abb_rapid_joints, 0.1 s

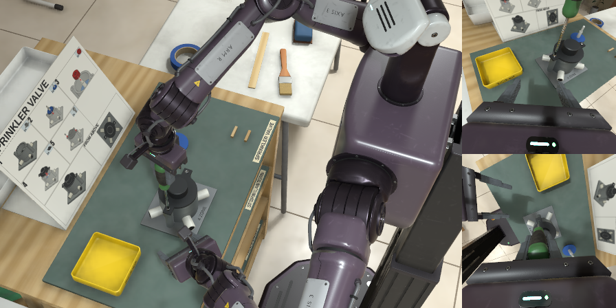R joints 115 -16 -123 69 -59 36 -76, 492 114 254, 1 0 -100, 96 -28 1, 29. L joints -15 80 -32 125 -2 -15 -121, 422 215 129, 63 -43 -64, -56 -83 0, 76. Torso joints 818. Base. Camera 91 801 1434, 19 -55 -81, -94 -35 1
T_ROB_R: MoveAbsJ [115.1,-15.8,-123.3,69.2,-59.5,35.9,-75.8], vmax, fine, tool0;
T_ROB_R: g_MoveTo 28.9;
T_ROB_L: MoveAbsJ [-15.1,80.3,-31.6,125.2,-2.0,-14.7,-121.4], vmax, fine, tool0;
T_ROB_L: g_MoveTo 75.7;
Set_torso [818.0];
Set_base [0.0,0.0,0.0];

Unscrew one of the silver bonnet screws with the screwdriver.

T_ROB_R: MoveAbsJ [114.9,-16.3,-123.8,68.6,-59.3,36.5,-102.4], vmax, fine, tool0;
T_ROB_R: g_MoveTo 0.3;
T_ROB_L: MoveAbsJ [-15.0,80.3,-31.6,125.2,-2.1,-14.7,-121.3], vmax, fine, tool0;
Set_base [-0.1,-0.1,0.0];
